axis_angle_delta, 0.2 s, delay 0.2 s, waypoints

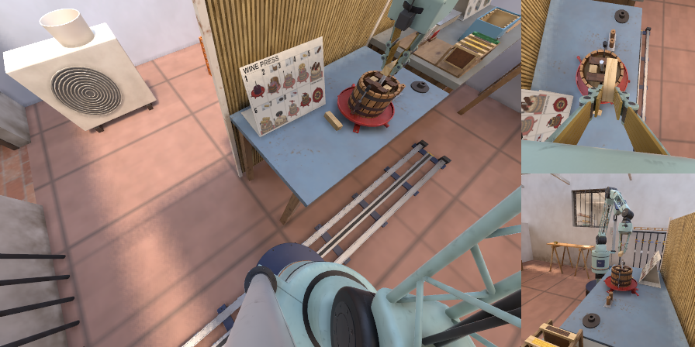R 810 159 1062, 33 -15 -93, -41 -91 0, 27. Base. Head 31 64. Camera 33 242 1445, 38 23 -90, 51 -86 0

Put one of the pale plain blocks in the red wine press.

position: 5.0 -2.9 -5.6; rotation: -0.36 -0.93 0.05 1.7; gripper: 1.6
base: 0.0 0.0 0.0
